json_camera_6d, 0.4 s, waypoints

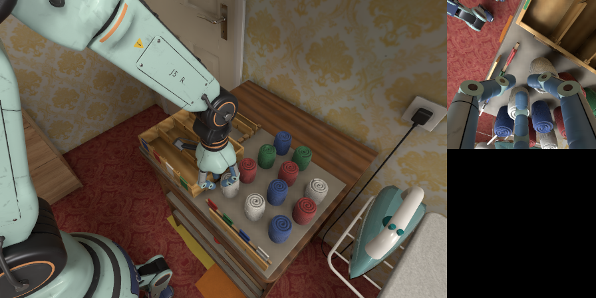R -15 82 642, 2 65 76, 72 -54 44, 19, tips 0 -17 146, 15 9 146, -15 9 146. Base. Camera 684, -1 -64 -77
{"arm": {"position": [-0.015, 0.082, 0.642], "rotation": [-0.690, -0.538, 0.483, 0.723, -0.535, 0.436], "gripper": 0.019, "thumb": [0.000, -0.017, 0.146], "index": [0.015, 0.009, 0.146], "middle": [-0.015, 0.009, 0.146]}, "base": [0.000, 0.000, 0.000]}

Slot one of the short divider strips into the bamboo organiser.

{"arm": {"position": [0.031, 0.176, 0.583], "rotation": [-0.691, -0.547, 0.472, 0.722, -0.539, 0.433], "gripper": 0.019, "thumb": [0.000, -0.018, 0.146], "index": [0.015, 0.009, 0.146], "middle": [-0.016, 0.009, 0.147]}, "base": [0.000, 0.000, 0.000]}
